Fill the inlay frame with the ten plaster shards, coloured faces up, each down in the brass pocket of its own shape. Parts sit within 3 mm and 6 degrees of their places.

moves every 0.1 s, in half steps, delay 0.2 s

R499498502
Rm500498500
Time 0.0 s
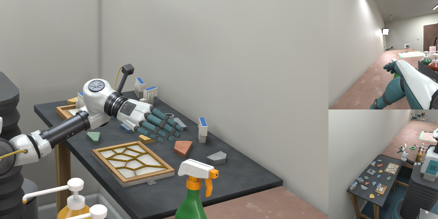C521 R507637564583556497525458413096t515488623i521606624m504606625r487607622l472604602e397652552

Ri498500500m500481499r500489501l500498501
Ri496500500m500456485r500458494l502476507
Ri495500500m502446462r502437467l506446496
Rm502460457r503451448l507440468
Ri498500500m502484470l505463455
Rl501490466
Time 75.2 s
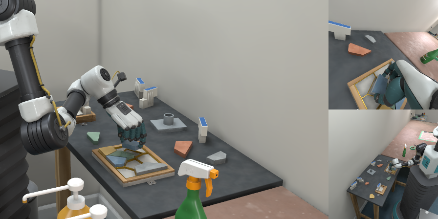C521 R481677631508599513585500448033t515512624i515576625m506545564r490542557l478541552e427642564

hold
R498498503
hold
hold
R497506500501498498500
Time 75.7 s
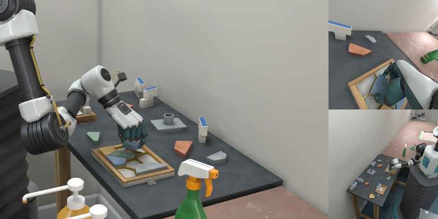C521 R481677632508599513585500448033t515512624i515576625m506545564r490542557l478541552e427642565

R496516499502498497500
R496520499
R497516500501500498500
R499512502
R499510502
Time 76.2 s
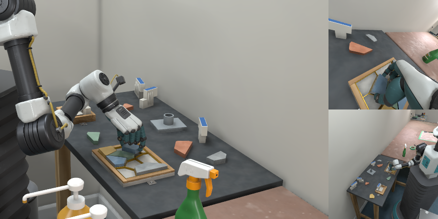C521 R481680632509598515586500448033t515512624i515576625m506545564r490542557l478541552e424642564

R499508502
R499504502
hold
R498498503
hold
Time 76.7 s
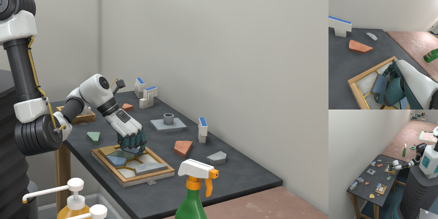C521 R481683631509598515586500448033t515512624i515576625m506545564r490542557l478541552e423642564

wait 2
Rt500504500i500496500
R499496502t500501500i500499500
R499494502t500498500i500502500
R499490502t500496500i500504500
R498482503t500494500i500508500m500499502r500500502l500500502
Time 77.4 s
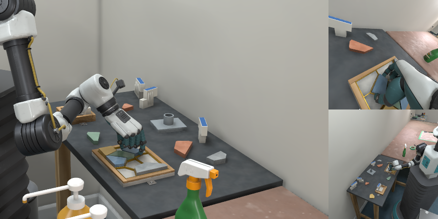C521 R481683632509598515586500448035t515511624i515577626m506545564r490542557l478541552e423642564

R499474504t500497500m500499505r500500503l500500503
R497470513t500501500m500499507r500499504l500500503
R496468527501500498500t500502500m500500506r500500504l501498503
R493466551m500500504r500500502l501498503
R491468575502498497500m500500503r500500502l501499503
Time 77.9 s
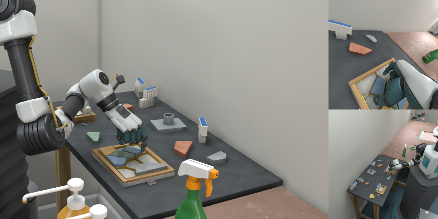C521 R480678633510598515586500448042t515508624i515585626m506543570r490541561l478541556e424643566

R488478598504496498500r500500502l500500502
R485490616504496498500
R486496624505498497500r500499501l500500501
R486498627505498497500r500499501
R486498624505496497500
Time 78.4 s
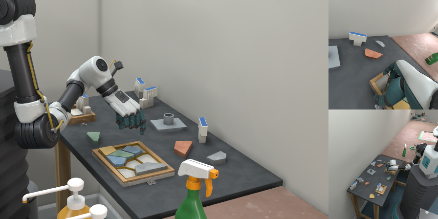C521 R478673655511598518587500450041t515508624i515585626m506543574r490542565l479539559e414650595

R486498624507496498500r500499501
R485496621507496498500
R484496623507496498500
R484496623507496495500
R486498624507498495500
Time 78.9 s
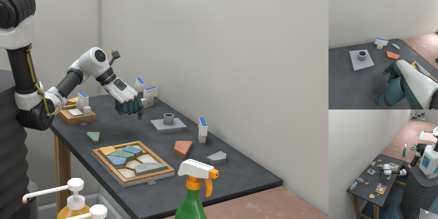C521 R475673686512597523588500452041t515508624i515585626m506543574r490540566l479539560e408646623

R484498623507498498500
R484498623507496498500
R485498616507496498500
R486502604507496498500
R488512585
